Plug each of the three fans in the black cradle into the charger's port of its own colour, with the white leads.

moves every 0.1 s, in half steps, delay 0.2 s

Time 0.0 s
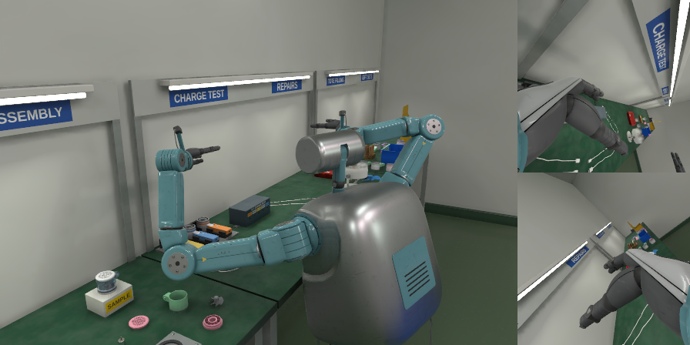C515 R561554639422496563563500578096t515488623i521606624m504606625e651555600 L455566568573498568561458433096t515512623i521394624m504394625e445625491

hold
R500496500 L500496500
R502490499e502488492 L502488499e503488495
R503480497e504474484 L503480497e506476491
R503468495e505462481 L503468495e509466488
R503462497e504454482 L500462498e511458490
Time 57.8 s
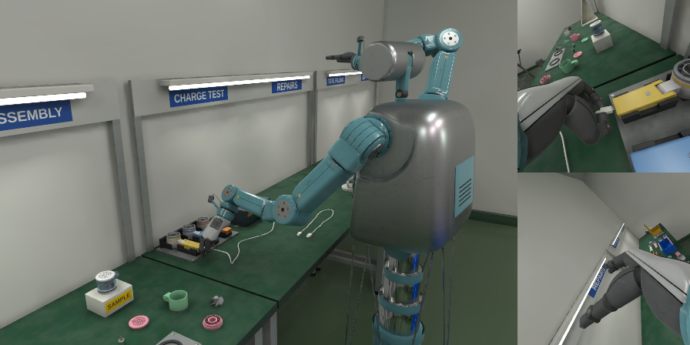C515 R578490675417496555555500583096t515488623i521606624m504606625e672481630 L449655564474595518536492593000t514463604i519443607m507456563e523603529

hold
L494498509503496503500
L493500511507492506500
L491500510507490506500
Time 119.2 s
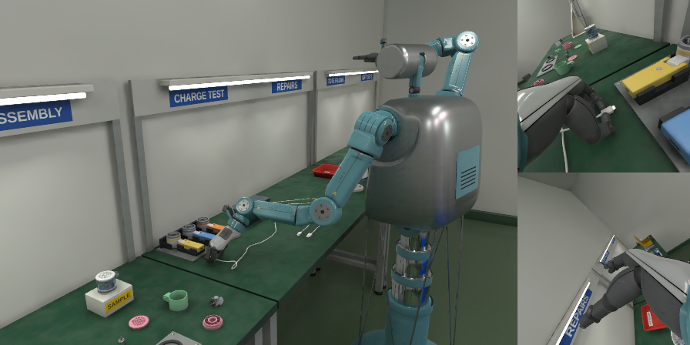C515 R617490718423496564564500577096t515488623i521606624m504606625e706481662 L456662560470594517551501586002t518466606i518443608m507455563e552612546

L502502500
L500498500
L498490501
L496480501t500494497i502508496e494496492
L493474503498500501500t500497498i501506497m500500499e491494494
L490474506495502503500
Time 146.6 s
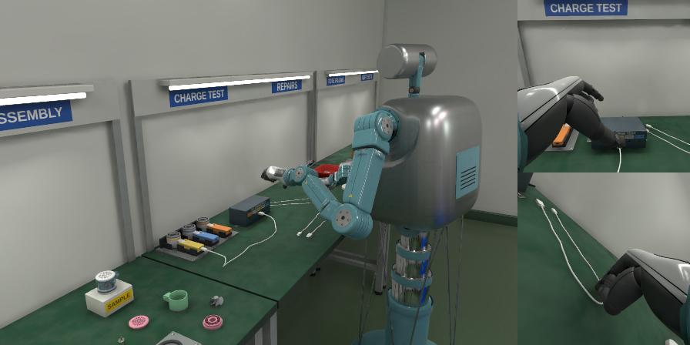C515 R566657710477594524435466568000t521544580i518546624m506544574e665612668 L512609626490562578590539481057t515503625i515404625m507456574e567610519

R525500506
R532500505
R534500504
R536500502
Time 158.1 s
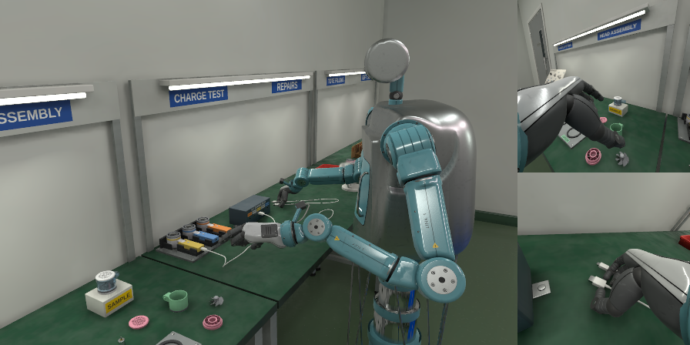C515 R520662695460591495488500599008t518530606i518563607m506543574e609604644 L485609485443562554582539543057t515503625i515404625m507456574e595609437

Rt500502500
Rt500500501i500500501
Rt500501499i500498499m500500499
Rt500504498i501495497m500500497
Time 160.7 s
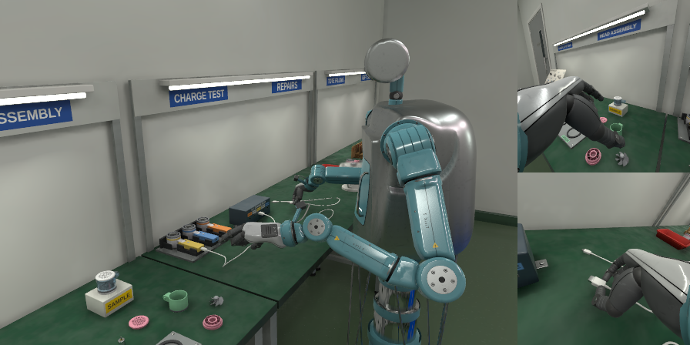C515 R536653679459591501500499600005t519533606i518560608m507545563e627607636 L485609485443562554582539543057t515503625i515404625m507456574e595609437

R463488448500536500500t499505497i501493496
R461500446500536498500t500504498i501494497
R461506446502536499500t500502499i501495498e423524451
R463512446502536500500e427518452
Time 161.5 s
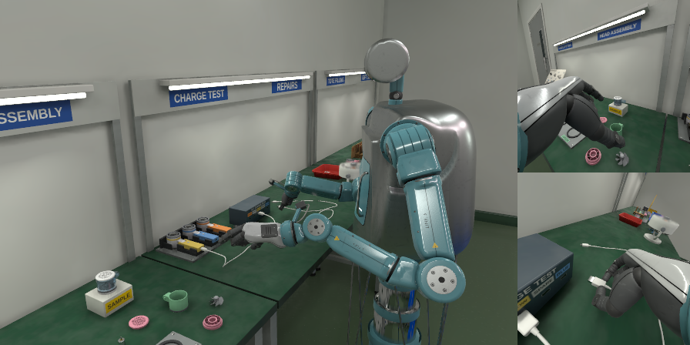C515 R522653659466591522549497587005t518533606i518560608m507545563e598618616 L485609485443562554582539543057t515503625i515404625m507456574e595609437

hold
R498502500500502500500
hold
R500500500
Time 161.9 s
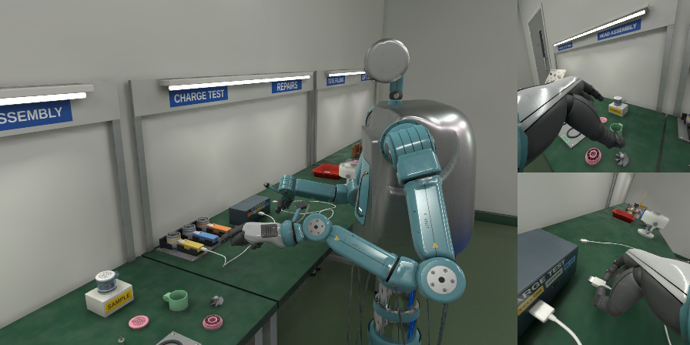C515 R521655657467591524553497585005t518533606i518560608m507545563e595618613 L485609485443562554582539543057t515503625i515404625m507456574e595609437

hold
hold
R502500500
R501500502
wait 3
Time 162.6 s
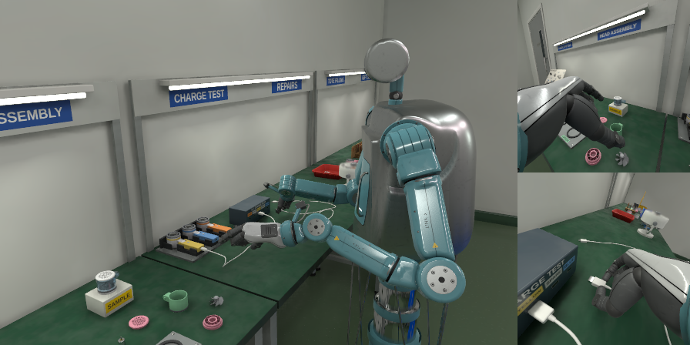C515 R521655657467591524553497585005t518533606i518560608m507545563e595618613 L485609485443562554582539543057t515503625i515404625m507456574e595609437

R488500505
R476500513500502500500
R465498518
R462498520500502502500
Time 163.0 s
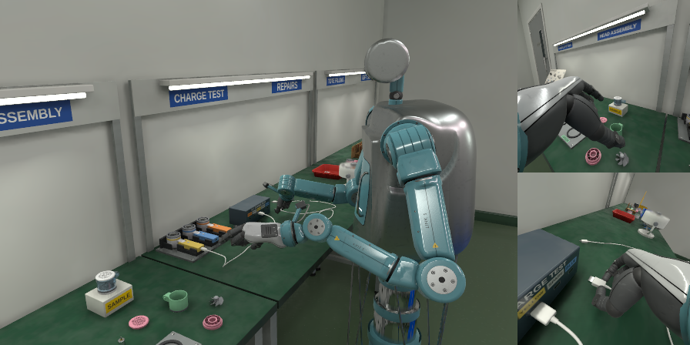C515 R519655658467591524554497584005t518533606i518560608m507545563e592618614 L485609485443562554582539543057t515503625i515404625m507456574e595609437

R469500517
R481500512
R488498507
hold
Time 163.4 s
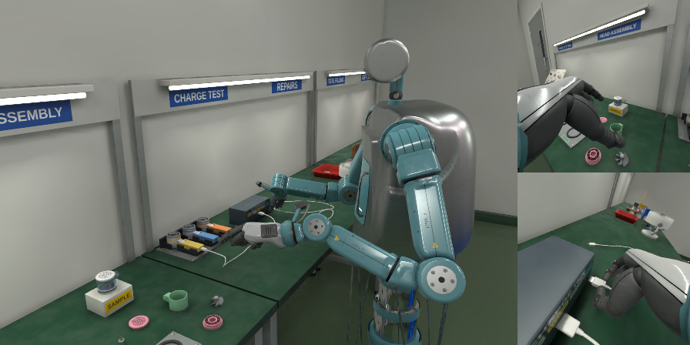C515 R512655662467591524555497584005t518533606i518560608m507545563e586616615 L485609485443562554582539543057t515503625i515404625m507456574e595609437

R498500501
R498500501
hold
hold
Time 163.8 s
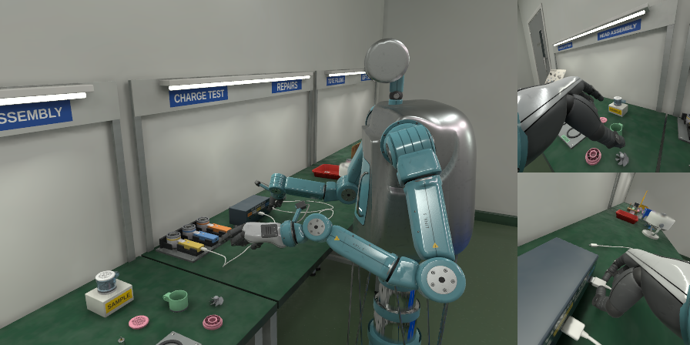C515 R512654662467591524555497584005t518533606i518560608m507545563e585616615 L485609485443562554582539543057t515503625i515404625m507456574e595609437

Rt500503498i501494497
Rt501508497i502491495m500500501
Rt501514492i503485490m500500502
R498500501500502500500t503521487i505479485m500500501
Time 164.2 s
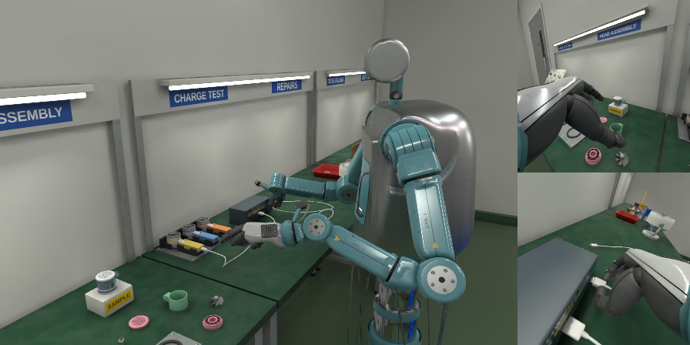C515 R511654662467591525555497584005t518533606i518560608m507545563e585616615 L485609485443562554582539543057t515503625i515404625m507456574e595609437

R496500501t503524484i505476482
R493500503500504500500m500500499
R493500504
R490500506500504500500m500500499
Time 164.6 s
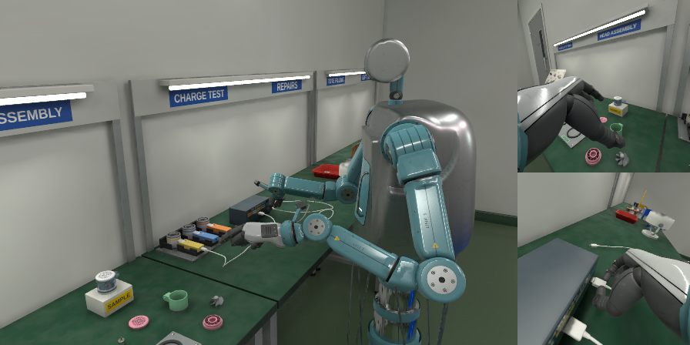C515 R511654662467591525556497583004t518533606i518560608m507545564e584615615 L485609485443562554582539543057t515503625i515404625m507456574e595609437

R490500506500504500500
R490498506500504500500
hold
hold
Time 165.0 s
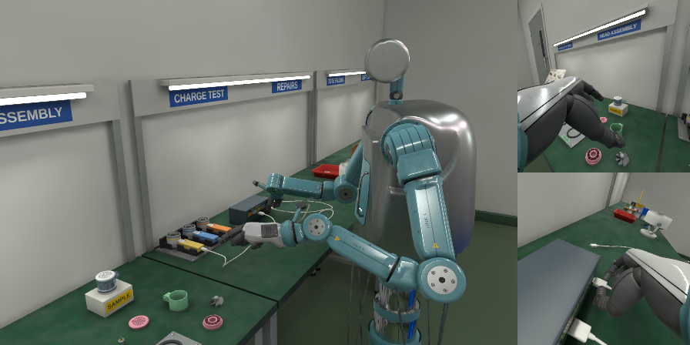C515 R510654663468591526558497581004t517533607i518559608m507545563e582614615 L485609485443562554582539543057t515503625i515404625m507456574e595609437

hold
hold
hold
R495500505
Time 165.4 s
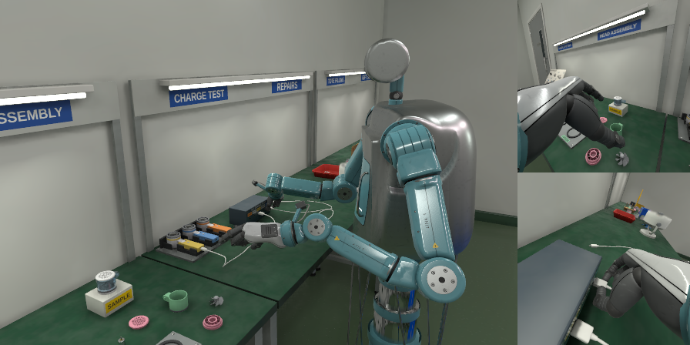C515 R510654663468591526558497581004t517533607i518559608m507545563e581614615 L485609485443562554582539543057t515503625i515404625m507456574e595609437

R494500507497502503500
R492498506
R490498508
R488498509499500504500
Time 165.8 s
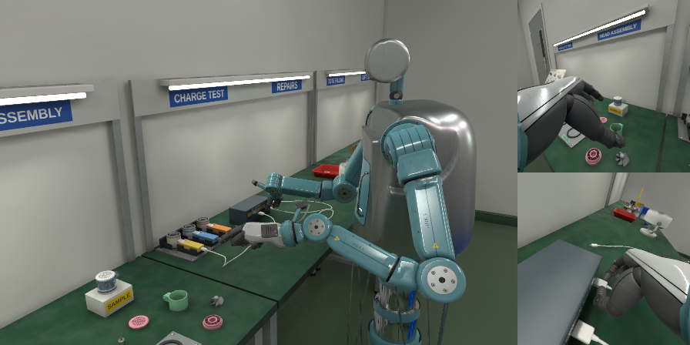C515 R509655663468591525559498581004t517533607i518559608m507545563e581614615 L485609485443562554582539543057t515503625i515404625m507456574e595609437

R488496509
hold
hold
R495498505e497496512
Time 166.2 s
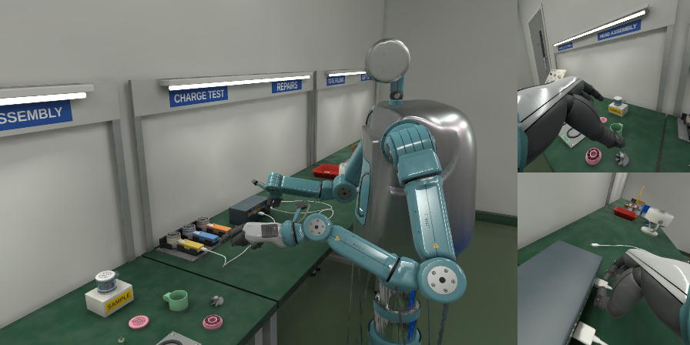C515 R509655663467591525559500581004t515533607i518559608m507545563e581614615 L485609485443562554582539543057t515503625i515404625m507456574e595609437

R500500500t505519488i504481487e505498515
Rt502507497i502493497
R500500500t500499500i499500500
Rt499498500i499501500
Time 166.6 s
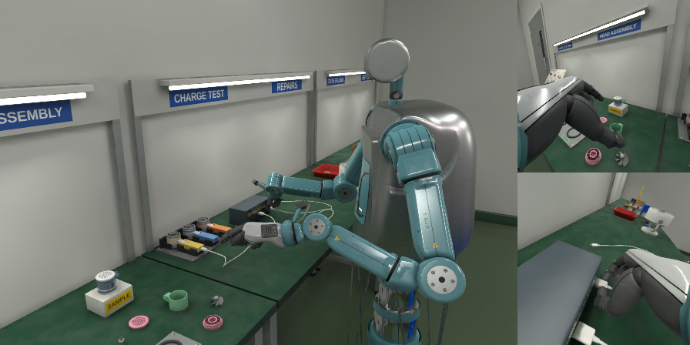C515 R509655663466591525558500581004t516533607i519559608m507545563e582614617 L485609485443562554582539543057t515503625i515404625m507456574e595609437

Rt499498500i499502500
Rt500497500i500503500
Rt500494501i499506499m500500502
Rt501494500i499506499m500499505
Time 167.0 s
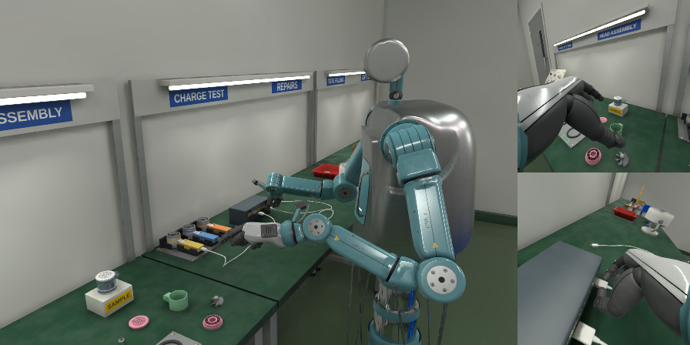C515 R509655663466591525559500581008t515531607i518562609m507545563e582614617 L485609485443562554582539543057t515503625i515404625m507456574e595609437

Rt502497499m500500506
Rt502500499i500501500m500500506
Rm500500505
Rm500499504
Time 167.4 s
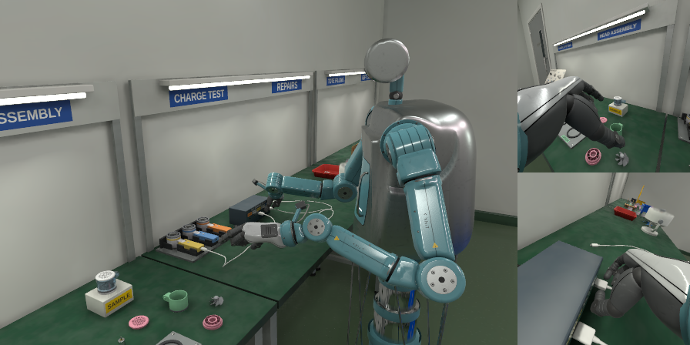C515 R509655663466591525559500581015t517526606i517567608m507544569e582614617 L485609485443562554582539543057t515503625i515404625m507456574e595609437

Rm500499503
hold
hold
R505494497
R510486494
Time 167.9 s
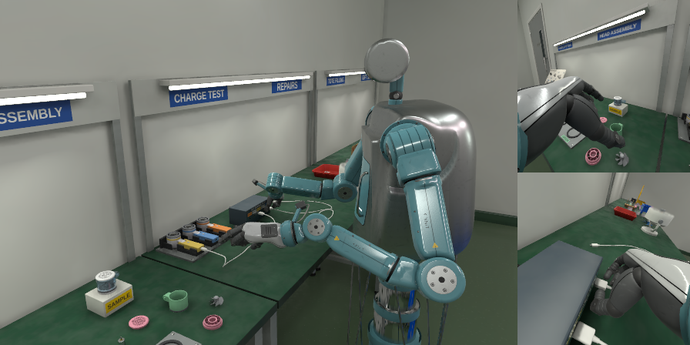C515 R509655663466591525559500581014t517527606i517567608m507543574e582614617 L485609485443562554582539543057t515503625i515404625m507456574e595609437

R518474492
R524464495498496500500i500499500
R523466514499490498500t500501500
R523474534500482498500
